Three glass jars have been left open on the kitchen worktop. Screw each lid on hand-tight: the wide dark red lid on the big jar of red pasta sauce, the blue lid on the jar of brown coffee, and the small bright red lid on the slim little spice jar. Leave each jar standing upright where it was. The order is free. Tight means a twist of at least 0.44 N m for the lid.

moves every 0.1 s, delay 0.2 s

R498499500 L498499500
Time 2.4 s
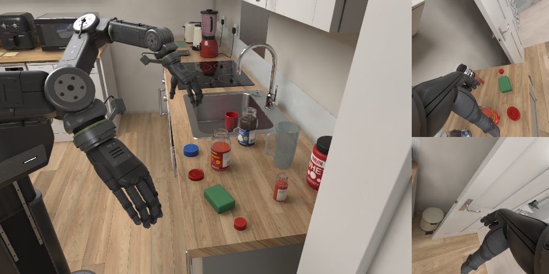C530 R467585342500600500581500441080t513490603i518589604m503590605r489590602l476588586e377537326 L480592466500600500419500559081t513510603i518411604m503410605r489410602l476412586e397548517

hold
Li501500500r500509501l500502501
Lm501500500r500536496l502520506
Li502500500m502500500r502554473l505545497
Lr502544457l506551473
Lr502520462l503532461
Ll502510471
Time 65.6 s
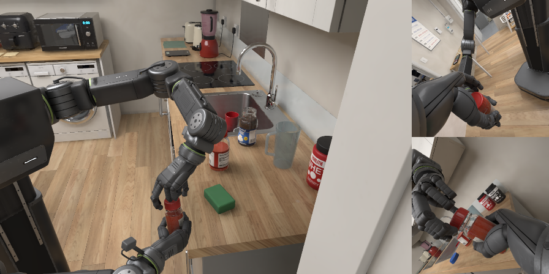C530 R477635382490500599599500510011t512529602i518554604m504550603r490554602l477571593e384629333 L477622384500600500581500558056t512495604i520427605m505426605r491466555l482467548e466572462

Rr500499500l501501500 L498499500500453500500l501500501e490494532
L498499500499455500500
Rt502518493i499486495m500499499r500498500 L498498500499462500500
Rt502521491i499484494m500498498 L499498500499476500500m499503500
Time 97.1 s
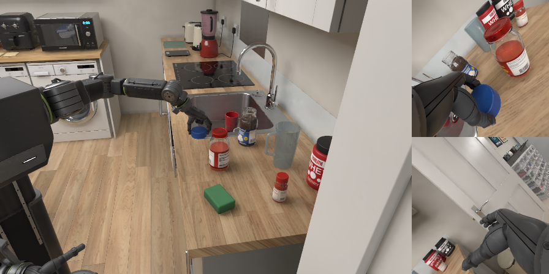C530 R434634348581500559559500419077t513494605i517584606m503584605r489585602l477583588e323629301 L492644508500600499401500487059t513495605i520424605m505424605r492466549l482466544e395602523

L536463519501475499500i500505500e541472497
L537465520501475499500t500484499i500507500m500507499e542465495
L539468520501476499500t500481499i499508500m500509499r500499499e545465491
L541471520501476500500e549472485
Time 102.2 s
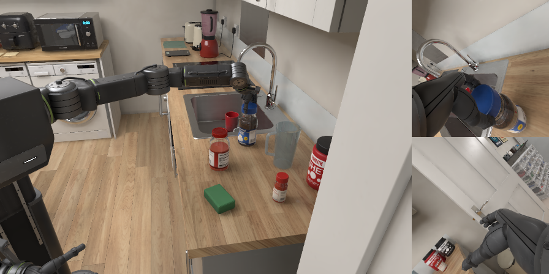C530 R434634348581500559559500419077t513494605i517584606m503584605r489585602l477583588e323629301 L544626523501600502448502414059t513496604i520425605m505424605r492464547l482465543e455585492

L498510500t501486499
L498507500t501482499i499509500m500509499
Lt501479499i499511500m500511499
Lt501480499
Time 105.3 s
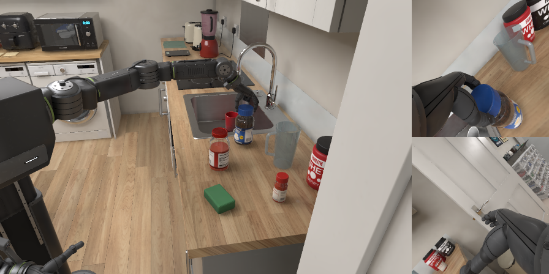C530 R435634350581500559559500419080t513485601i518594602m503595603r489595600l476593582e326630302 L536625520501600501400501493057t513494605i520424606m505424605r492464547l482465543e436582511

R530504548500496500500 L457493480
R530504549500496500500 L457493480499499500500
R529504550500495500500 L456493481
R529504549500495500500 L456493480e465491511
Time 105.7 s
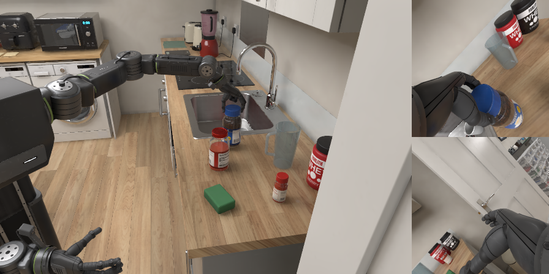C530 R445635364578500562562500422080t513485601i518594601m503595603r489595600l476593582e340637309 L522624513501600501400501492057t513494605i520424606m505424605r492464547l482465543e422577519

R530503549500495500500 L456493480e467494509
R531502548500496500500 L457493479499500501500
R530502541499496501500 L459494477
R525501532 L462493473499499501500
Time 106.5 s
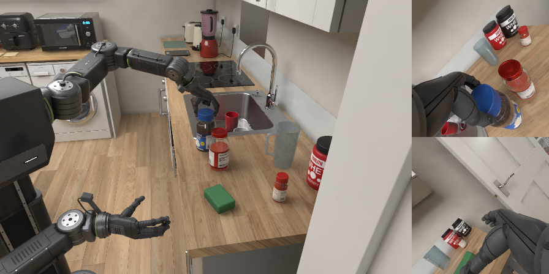C530 R464637391572500569569500428080t513484601i518594601m503595603r489595600l476593582e363642326 L497621499500600500400500491057t513494605i520424606m505424605r492464547l482465543e402572524

L484493457499499500500
L488494456
L491493455
L492493455
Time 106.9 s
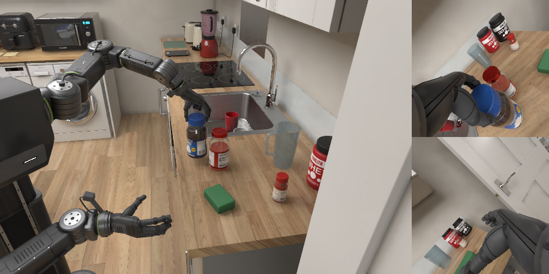C530 R464637391572500570570500428080t513484601i518594601m503595603r489595600l476593582e363642326 L488620484500600500401500490057t513494605i520424606m505424605r492464547l482465543e402571524

L492493455
R498499500 L492494455500499500500e532499492
L492494455e534493489
L493494455e537492486
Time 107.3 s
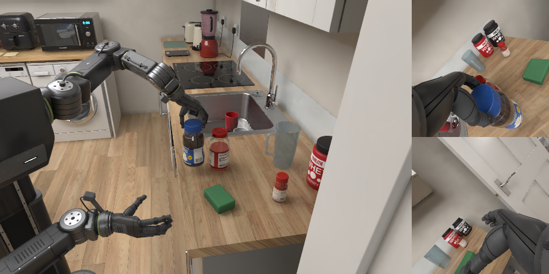C530 R464637391572500569569500428080t513484601i518594601m503595603r489595600l476593582e363642326 L486619471500600500401500489057t513494605i520424606m505424605r492464547l482465543e409572523

L493494455e539495483
L492494455e540500482
L492495457e537493480
L493495459500499499500e535482476
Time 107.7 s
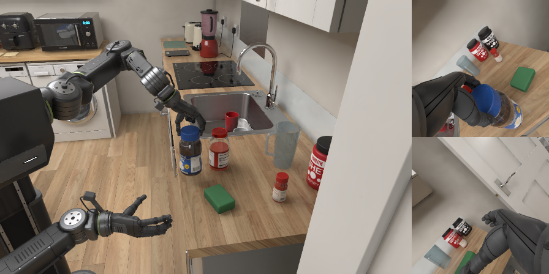C530 R464637391572500569569500428080t513484601i518594601m503595603r489595600l476593582e363642326 L484617456500600500401500488057t513494605i520424606m505424605r492464547l482465543e421570518

L493495460e533474472
L493494458499499500500e532469466
L493494456e527457460
L493494454e521443452
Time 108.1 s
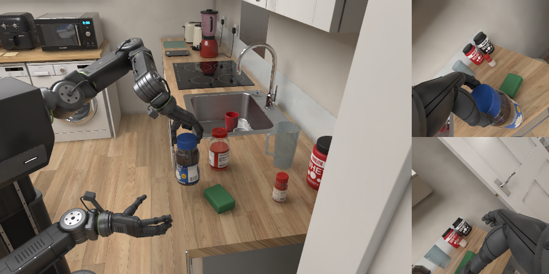C530 R464637392572500569569500428080t513484601i518594601m503595603r489595600l476593582e363642326 L482616442501600501401501487057t513494605i520424606m505424605r492464547l482465543e433565510

L492494452e516437442
L491493452e511443438
L490493453499500500500e510456440
L489493455
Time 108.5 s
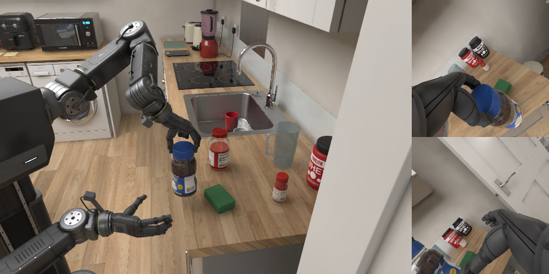C530 R464637392572500569569500428080t513484601i518594601m503595603r489595600l476593582e363642326 L480615427500600501401500486057t513494605i520424606m505424605r492464547l482465543e441548495

L487494456e511482451
L484494457e510488454
L480495458
L477495460499500499500
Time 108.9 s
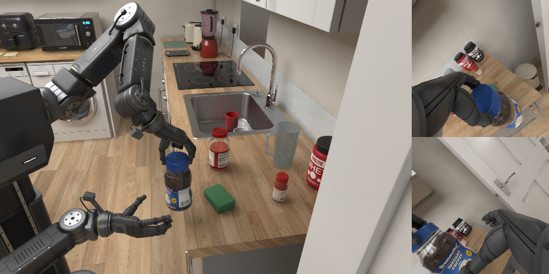C530 R464637391572500569569500428080t513484601i518594601m503595603r489595600l476593582e363642327 L477614411500600500401500486057t513494605i520424606m505424605r492464547l482465543e445535475

L474495463
L473495468e505499465
L477496477500499500500e508506477
L486497487
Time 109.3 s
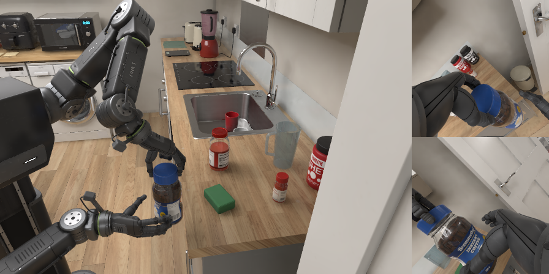C530 R464637391572500569569500428080t513484601i518594601m503595603r489595600l476593582e363642327 L470614398500600500401500485057t513494605i520424606m505424605r492464547l482465543e446531460

hold
hold
hold
hold
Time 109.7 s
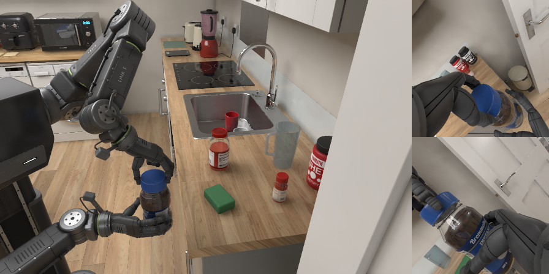C530 R464637391572500569569500428080t513484601i518594601m503595603r489595600l476593582e364642326 L464614392500600500401500484057t513494605i520424606m505424605r492464547l482465543e448532454

hold
L499497500
R498499499
hold
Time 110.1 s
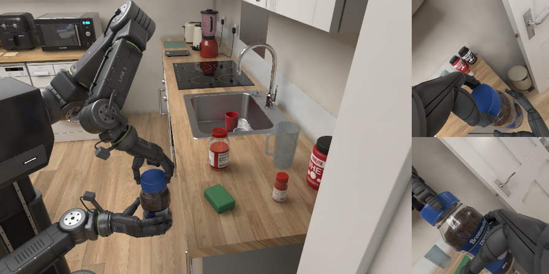C530 R464637391572500570570500428080t513484601i518594601m503595603r489595600l476593582e364642326 L464613392500600500401500485057t513494605i520424606m505424605r492464547l482465543e448532454

R498499499
hold
hold
Rt500504502i500497502m500496502r500495502l501493505
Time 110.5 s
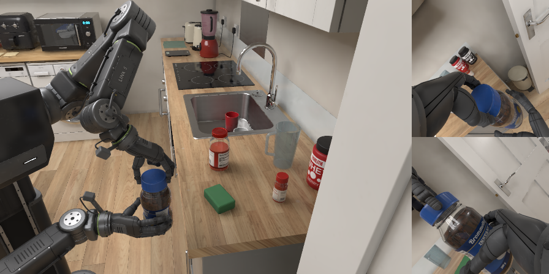C530 R464637391572500570570500428080t513484601i518594601m503595603r489595600l476593582e363642326 L465613392500600500401500485057t513494605i520424606m505424605r492464547l482465543e448532454

Rt500505503i500495503m500494503r500494503l501492505
Rt500505503i500494503m500494502r500494502
Rt500506502i500494502m500494501r500495501
Rt500505501i500495501m500495500r500495500
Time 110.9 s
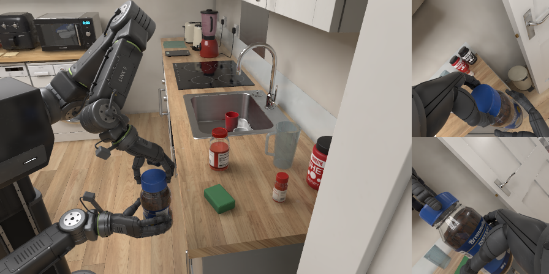C530 R464637391572500569569500428080t513487602i518592603m503592604r489592601l476588586e363642326 L465613392500600500401500485057t513494605i520424606m505424605r492464547l482465543e448532454

Rt500504501i500496501m500495500r500495500
Rt500507501i500494500m500495500r500495500l500501500
Rt499506500m500495500r500495500
Ri500496500m500495500r500495500
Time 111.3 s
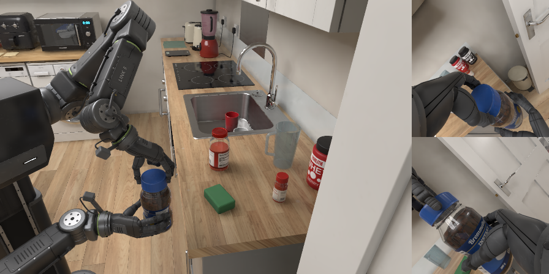C530 R464637391572500570570500428079t513493604i517585605m503585605r489585602l477585587e363642326 L465613392500600500401500485057t513494605i520424606m505424605r492464547l482465543e448532454

Rt500504500i500495500m500495500r500495500l500499501
Rt500499500i500495500m500495500r501500500l500497502
Ri500499500m500499500r500501500
Rt500518501i500495501m500498500r500498500l500493503
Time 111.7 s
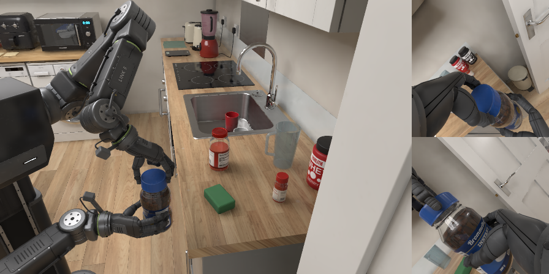C530 R464637391572500569569500428068t513498604i517579605m503579605r489581602l477586587e363642326 L465613392500600500401500485057t513495605i520425606m505425605r492464547l482465543e448532454

Rt501533498i500488501m500494500r500496500l500491504
R498499500500499500500t502541494i500480500m500490499r500494501 L498498500500503499500
R499499499500494500500m500488499r500493501l500495502 L498498500500516500500
R500499498500488500500i500480499l501498501 L498498500500531500500
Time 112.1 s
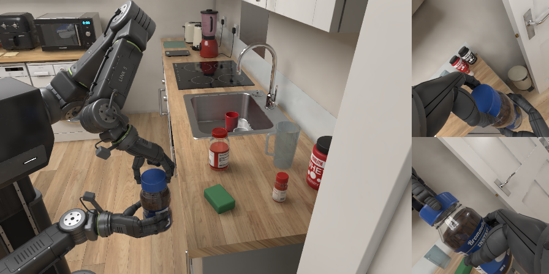C530 R464637391572500570570500428065t513501605i517578606m503579605r489581602l476579590e363642326 L465613392500600500401500485057t512495605i520425606m505425605r492464547l482465543e448532454

R501499498500482500500 L498498500500545500500
R501498498500478500500 L498498500500554500500
R501498498500476500500t500538493 L498498501499560500500
R501498497500475500500 L498497501499562500500
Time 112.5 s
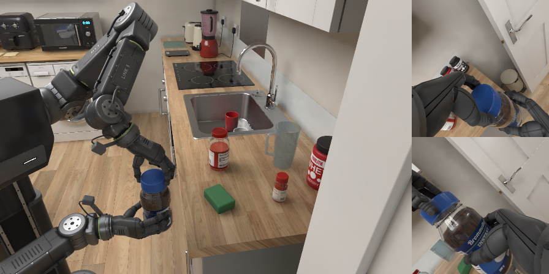C530 R464637391561500579579500439063t514501605i517577606m503578605r489580602l477578591e364638321 L465613392500600500402500521058t513495605i520425606m505425605r492464547l482465543e450537467

R501498497500475500500 L498498500499562500500
R501498497500475500500 L498498499499562499500e503537535
R501498497500475500500 L498498499498562499500
R502497497500475500500 L499497499498562500500
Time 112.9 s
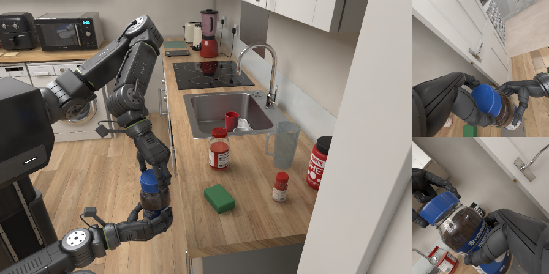C530 R464637391536500593593500464064t513501604i517577605m503578605r489580602l477578591e365635318 L464614392499600501440498580058t513495605i520425606m505425605r492464547l482465543e450549484

R502497498500475500500 L500497500498562500500
R502497499500476500500 L500497499498562501500t500463491i498520498
R502498499500476500500 L498498499498563501500
R502498499500476500500 L497498498499563501500
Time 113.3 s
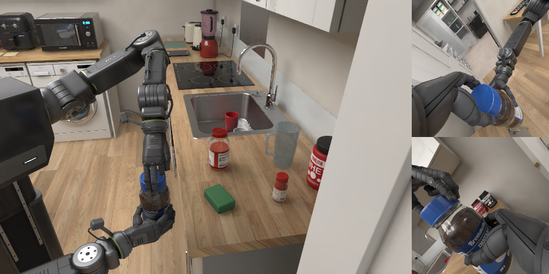C530 R465637391511500599599500489064t513501604i517577605m503578605r489580602l477578591e368635320 L465613392500600502499498600058t513495605i520425606m505425605r492464547l482465543e453557487

R502497499500475500500 L496498498499563501500e519496455
R502497500500476500500 L497498499499561501500e515486449
R501497500500478500500 L497497498500555501500e510481448
R500497501500481500500 L496497499500546500500e506483454
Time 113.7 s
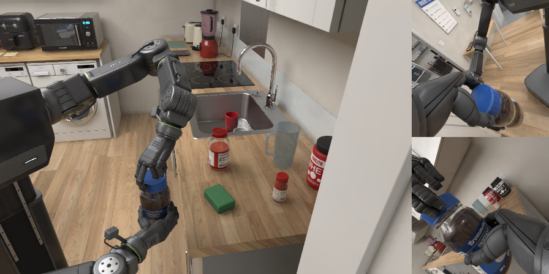C530 R465637391479500598598500521063t512501604i517577605m503578605r489580602l477578591e380629327 L465613392500600500573500569057t513495605i519424605m504425605r492464547l482465543e460559473

L496497500500531500500t493463491e503489468
R498497500500493500500 Lt489463491
Lt482462491i502520498m504514497
Rt502538494m500490500r501494500l499498501 Lt479462491
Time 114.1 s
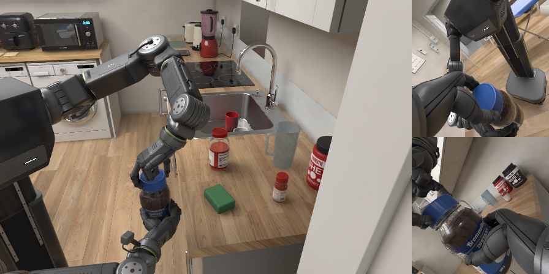C530 R465636391462500592592500538063t512501604i517577605m503578605r489580602l477579590e387625333 L465613391499600500596501528055t526494604i516425605m502428605r492464547l482465543e461554462

hold
Rt502536495i500482500 Lt478462490i504520499m505515497
R497499500t501518500i500491501m500495500r500497501l500499500
R497500500t500499500i500499500m500499500r500500501l501500500
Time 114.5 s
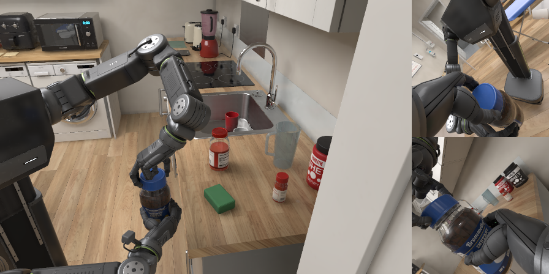C530 R465636391462501592592500538064t512501605i517577605m503578605r490580602l477579590e387625333 L465613392499600500596501526056t525495604i516425605m503428605r492464547l482465543e461554462

Ri500501500m500501500r500501500l500501499
Rt500496500i500502500m500502500r500503500l500504498 Lt494464491i499518499m500520496
Rt500495500i500502500m500503500r500504500l499504498 L499498499t502466493m498522496
Rt500496500i500502500m500503500r500504500l499505498 Lt506466494
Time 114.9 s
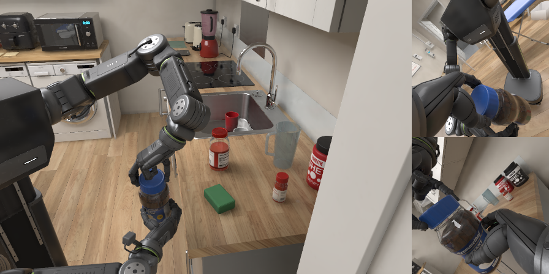C530 R465636391460500592592500540065t512501605i517579605m503579605r490581602l478578591e388624334 L464613392499600500597501525056t502493603i523425605m509423606r492464547l482465543e461554461

Rt501492499i500505500m500509500r500508499l499508496 Lt508466494
Rt501488496i501514496m500515497r500513496l499513493 Lt509465493m497522495
Rt500489496m500512497r500512496 Lt511464493i496517498
Ri501507497m500505498r500506498 Lt512464493i496517499
